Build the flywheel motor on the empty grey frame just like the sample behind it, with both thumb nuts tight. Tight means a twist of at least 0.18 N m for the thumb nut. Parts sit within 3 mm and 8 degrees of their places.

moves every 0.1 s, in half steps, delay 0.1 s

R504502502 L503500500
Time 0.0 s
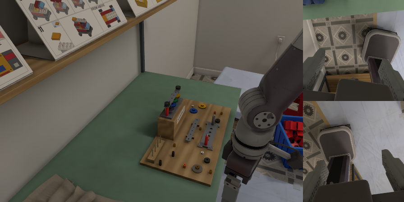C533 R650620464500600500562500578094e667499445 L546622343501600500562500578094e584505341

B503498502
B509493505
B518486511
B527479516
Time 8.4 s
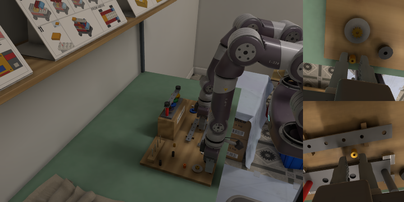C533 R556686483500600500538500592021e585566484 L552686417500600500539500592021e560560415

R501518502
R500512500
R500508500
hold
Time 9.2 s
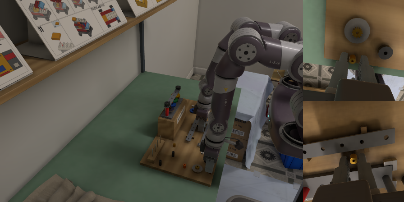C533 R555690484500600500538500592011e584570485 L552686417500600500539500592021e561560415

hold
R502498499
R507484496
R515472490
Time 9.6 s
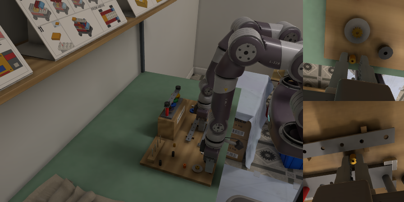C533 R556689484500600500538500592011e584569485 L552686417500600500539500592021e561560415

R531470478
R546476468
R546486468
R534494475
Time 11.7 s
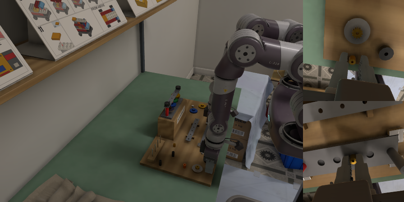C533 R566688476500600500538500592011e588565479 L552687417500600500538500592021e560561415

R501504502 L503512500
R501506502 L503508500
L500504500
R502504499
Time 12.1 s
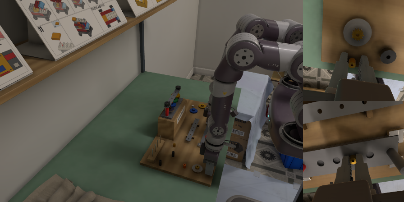C533 R566688477500600500538500592011e587565479 L552689417500600500538500592021e560563415

hold
R503502500500500500510 L500500500500500500479
R501502502500500500506
hold
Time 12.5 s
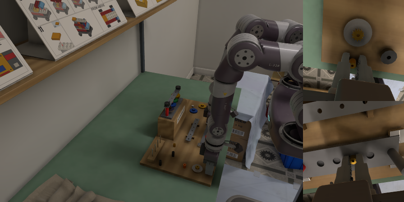C533 R566689476500600500538500592017e587566479 L552689417500600500538500592011e560563415

hold
R503498500 L501498502
R514482504 L501480502
R524468509500500500504 L503460503
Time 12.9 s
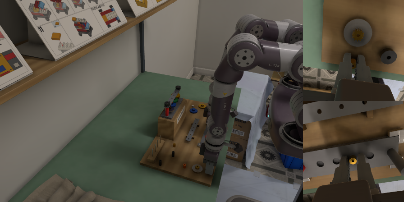C533 R566689477500600500538500592017e587566479 L552689417501600500538500592011e560563415

R533470516 L505454509
R538482520 L505456514
R541488523 L502458517
R541490523 L501460520
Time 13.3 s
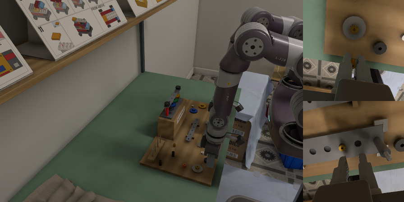C533 R572683479500600500538500592021e592559481 L552680418500600500538500593011e565555415

R539492527 L503462524
R537496534 L506464532
R540502540 L506466537
R538502541 L506466540
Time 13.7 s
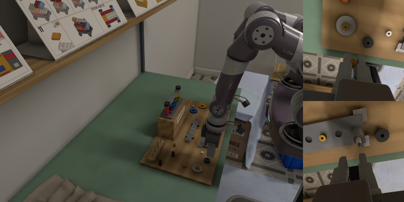C533 R580681485500600500538500592021e595556486 L553671424500600500538500593011e572548417

R535506555500500500500 L506464553500500500500
R532510579 L509462574
R522516598 L511470594
R506520601 L511488604
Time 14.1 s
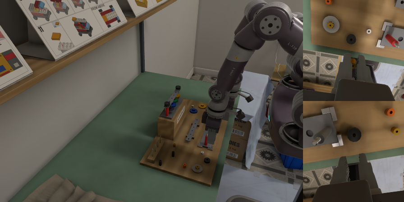C533 R587681497500600500538500593021e596556496 L554663435500600499538501593011e579543422

R491518587 L510514603
R484512564 L511542594
R485506540 L509568574
Re530510501 L507584550e455554576
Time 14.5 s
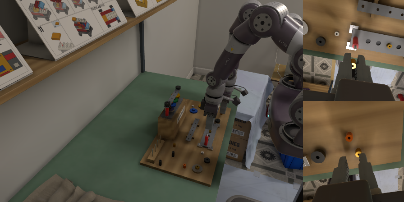C533 R587685515501600500538500593021e596559511 L556665456500600498538502592011e580547434

L505582527
L504566510
L501542502
L500520500
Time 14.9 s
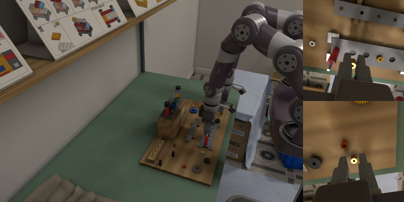C533 R586685517500600499538500592021e600560511 L557680463500600499538501592011e573558447

hold
hold
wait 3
L500502497
R500502497
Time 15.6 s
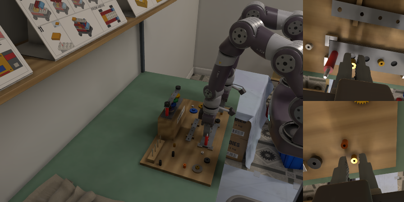C533 R586685517500600500538500593021e600560511 L557683463500600499538501592011e572560447

hold
hold
hold
L502514499
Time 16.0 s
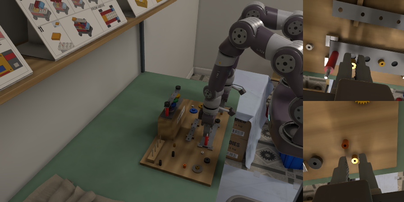C533 R586685516500600500538500593021e599560511 L557683463500600499538501592011e572560447

L503524497
L503524497
L503516500
L503510500
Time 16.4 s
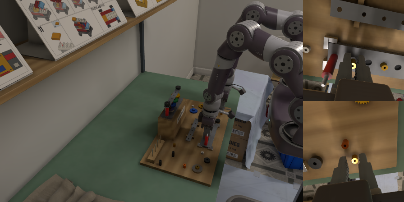C533 R586685516500600500538500593021e599560511 L557687463500600499538501592011e571563448

L500508500
hold
hold
L500502500
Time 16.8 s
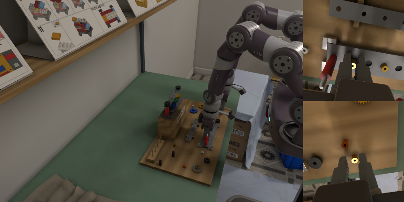C533 R586685516500600500538500593021e599560511 L557687463500600499538501593011e571564449

L499498498501500502500
hold
L500500500
L500504500
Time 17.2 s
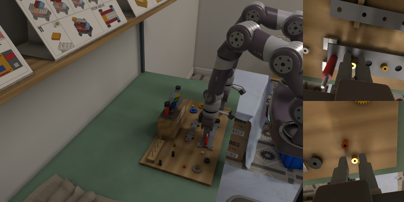C533 R586685516500600500538500593021e599560511 L557687463500600500538500593011e571563448

L500508500
L502506499
hold
hold
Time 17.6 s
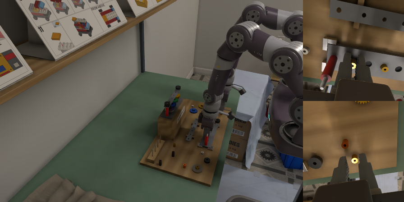C533 R586685516500600500538500593021e599560511 L557687463499600500538500593011e571564449

L502502499
L503498500
hold
L502500499
L502506499
L502508499
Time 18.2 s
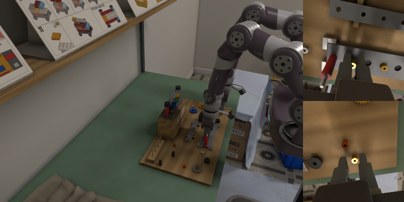C533 R586685516500600500538500593021e599560511 L557687463500600500538500592011e571563449

hold
hold
hold
L502504499
L502508499500500500510
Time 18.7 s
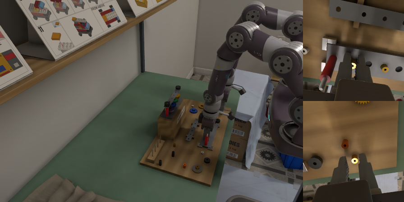C533 R586685516500600500538500593021e599560511 L557688463500600500538500593011e571564449

L502506499500500500506
hold
hold
L502498499
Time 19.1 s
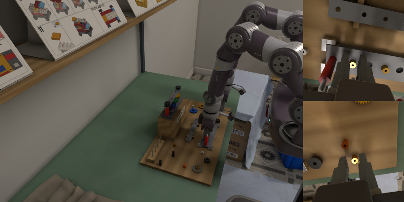C533 R586685516500600500538500593021e599560511 L557688463500600500538500593017e570565449

L502478499
L499452498500502500500
L493424498501506502500
L480414496501512502504
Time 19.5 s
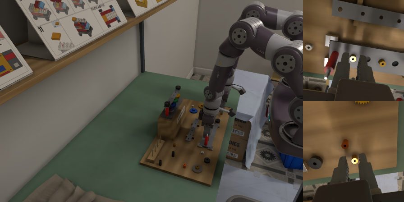C533 R586685516500600500538500593021e599560511 L557681463499600500539500592017e572560447

L446444486502532506500
L411488480505552512500
L395522477509562513500
L395540477511562512500
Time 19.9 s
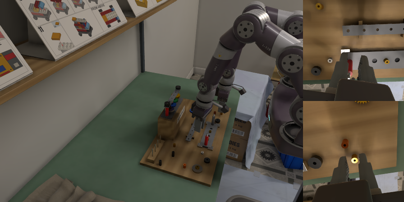C533 R586685516500600500538500592021e599560511 L546672461495600503558500582021e571552439

L402548479511558512500
L412550481512554511500
L432542483509542508500
L453530488507530508500
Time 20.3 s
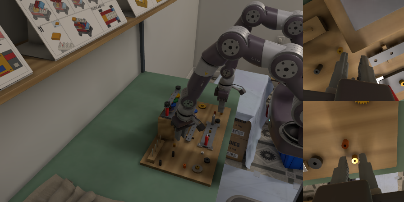C533 R586685516500600500538500593021e599560511 L524682457493598516588499547021e559563433

L476516494504516505500
hold
hold
L500502500
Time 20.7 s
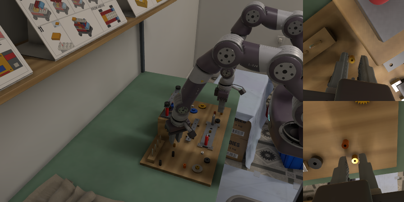C533 R586685516500600500538500593021e599560511 L519684456493598519592499538021e555569430

L500504500
L500512500
L502520499
L502520499
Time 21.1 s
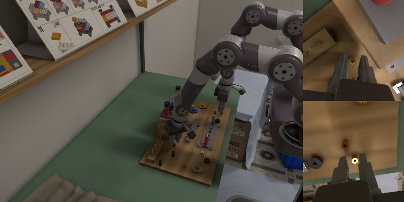C533 R586685516500600500538500593021e599560511 L519686456493598519592500538021e555569430

L502516499
L502510499
L502506499501500502479
L500504500
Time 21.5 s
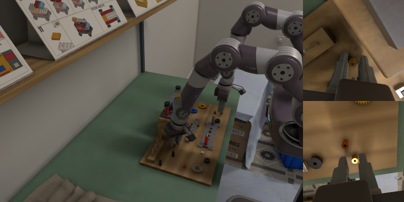C533 R586685516500600500538500593021e599560511 L519689455493598519592499538018e554572430

hold
hold
L503500500
L510486502500496500500
L521470506500490500500
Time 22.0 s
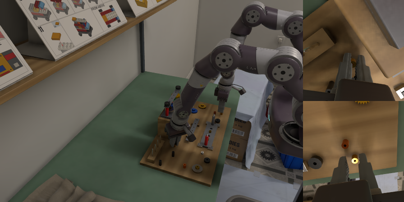C533 R586685516500600500538500593021e599560511 L519689456492598519592500538011e554572430

L544462514500476500500
L569464525500462500500
L584474530499454498500
L590482533500452497500
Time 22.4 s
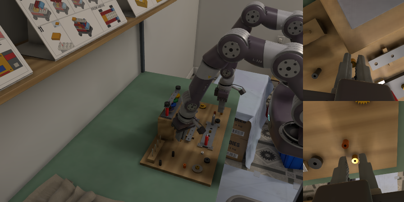C533 R586685516500600500538500593021e599560511 L528682459488598518585501553011e561563433

L593490533502450499500
L591496532502450499500
L587504530500454497500
L579510527500458497500
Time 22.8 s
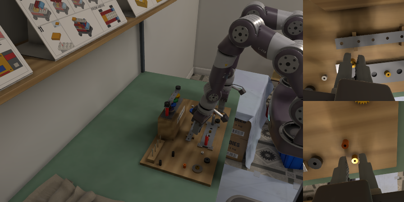C533 R586685516500600500538500593021e599560511 L546679465483598512560500580011e571557444

L560518520500470500500
L537520512500482500500
L517514507502492499500
L506506500
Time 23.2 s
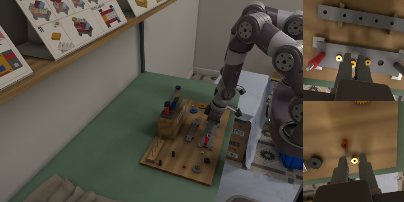C533 R586685516500600500538500593021e599560511 L559681469481598507540501592011e579558453

hold
L502502499500500500500
hold
hold
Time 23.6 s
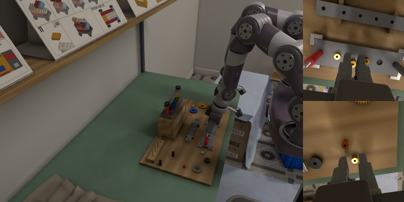C533 R586685516500600500538500593021e599560511 L560682470481598508538500592011e580558453

L500514497
L499524496
L499522498
L500514500
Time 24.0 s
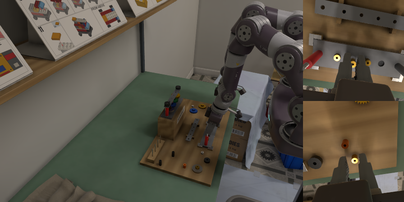C533 R586685516500600500538500593021e599560511 L560684469481598508538500592011e579561453

L502510499
L502508499
hold
hold
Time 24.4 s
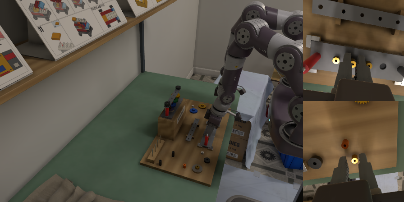C533 R586685516500600500538500593021e599560511 L559687470481598508538500592011e579563453

hold
L500504500
hold
L502506499
L502506499498500501510
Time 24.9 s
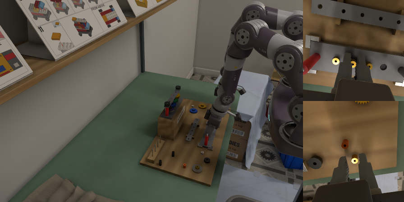C533 R586685516500600500538500593021e599560511 L559687470481598508538500592011e579563454

L502504499498500501506
hold
hold
L499498498
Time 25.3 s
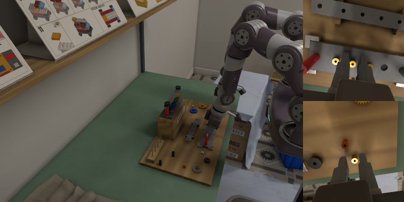C533 R586685516500600500538500593021e599560511 L559688469481598507538501592017e579564454

L496482495502500499500
L491466492502500499496
L482458489502500496500
L476458484502500493500
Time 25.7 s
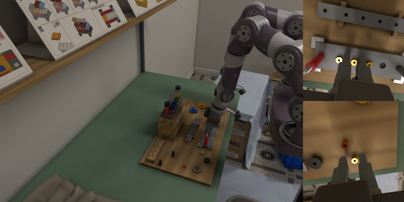C533 R586685516500600500538500593021e599560511 L558682469481598508539500592013e578560452

L470458481502500493500
L471464482502500493500
L484480488
L495496494
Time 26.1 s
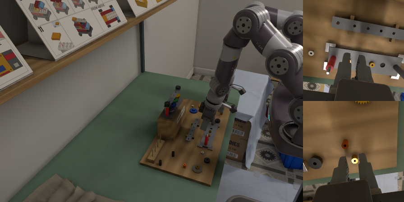C533 R586685516500600500538500593021e599560511 L552674465486599510539496592013e574551446

hold
hold
hold
L503498503506500495500
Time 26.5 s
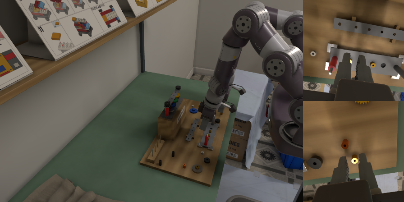C533 R586685516500600500538500593021e599560511 L552674465486599510539496592013e573551446

L505496503512502487500
L507496499514502483500
L502488490507500486500e492492475
L497480481495500488500e499482477
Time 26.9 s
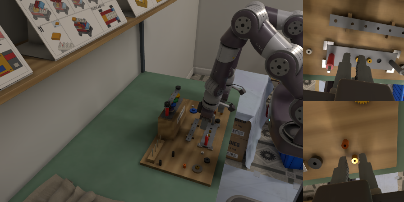C533 R586685516500600500538500592021e599560511 L553673465496599517538486591013e571550443

L486476457488500489500
L470476436488500489500
L454484426490500495500
L440494428492500499500
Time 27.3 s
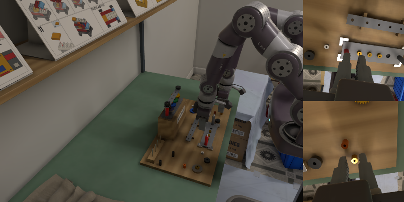C533 R586685516500600500538500592021e599560511 L548667456503599510538489592013e569547436

L427502441
L418508458494500502500
L412514478494500502500
L410516497495500504500
